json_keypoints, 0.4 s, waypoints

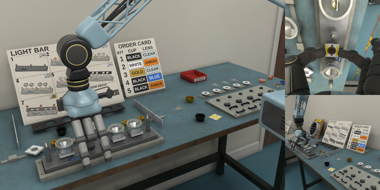R 452 609 857, 0 0 -100, -99 -15 0, 28, tips 0 -28 158, 30 105 171, 0 23 160, -30 106 171. Base. Camera -289 663 1308, 88 -28 -39, -32 -95 -4
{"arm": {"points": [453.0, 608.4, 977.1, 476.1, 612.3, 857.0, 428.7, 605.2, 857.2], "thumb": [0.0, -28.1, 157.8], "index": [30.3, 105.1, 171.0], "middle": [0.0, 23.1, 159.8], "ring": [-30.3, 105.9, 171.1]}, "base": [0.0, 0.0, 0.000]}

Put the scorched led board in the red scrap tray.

{"arm": {"points": [453.8, 606.7, 1003.0, 469.6, 609.5, 882.9, 436.9, 604.6, 883.1], "thumb": [0.0, -25.8, 156.5], "index": [30.3, 99.8, 173.4], "middle": [0.0, 18.9, 158.1], "ring": [-30.3, 99.8, 173.3]}, "base": [-0.1, 0.1, 0.000]}
